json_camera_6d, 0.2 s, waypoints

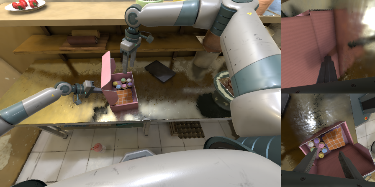R -73 -151 613, -19 62 76, -42 64 -64, 71. L -238 -18 741, 68 4 74, -64 54 55, 0. Base. Head -12 54. Camera 662, 0 -58 -81
{"right": {"position": [-0.073, -0.151, 0.613], "rotation": [0.887, 0.441, -0.139, -0.421, 0.645, -0.638], "gripper": 0.071}, "left": {"position": [-0.238, -0.018, 0.741], "rotation": [0.374, 0.842, -0.388, -0.635, 0.538, 0.554], "gripper": 0.000}, "base": [0.000, 0.000, 0.000], "head": [-0.201, 0.948]}

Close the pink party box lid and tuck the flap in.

{"right": {"position": [-0.072, -0.156, 0.595], "rotation": [0.841, 0.508, -0.186, -0.493, 0.577, -0.652], "gripper": 0.067}, "left": {"position": [-0.237, -0.018, 0.742], "rotation": [0.374, 0.842, -0.389, -0.635, 0.538, 0.554], "gripper": 0.000}, "base": [0.000, 0.000, 0.000], "head": [-0.200, 0.948]}
